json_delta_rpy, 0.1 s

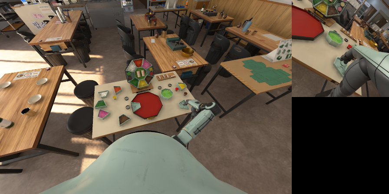R 535 -377 905, 0 0 -100, 98 22 0, 115, tips 19 -11 148, 31 123 150, 8 123 150, -13 48 79. Base. Head 1 53. Camera 102 1 1679, 60 1 -80, 1 -100 0

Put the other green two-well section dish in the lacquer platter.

{"base": {"forward": 23.4, "left": 0.0, "turn_left": -0.1}}
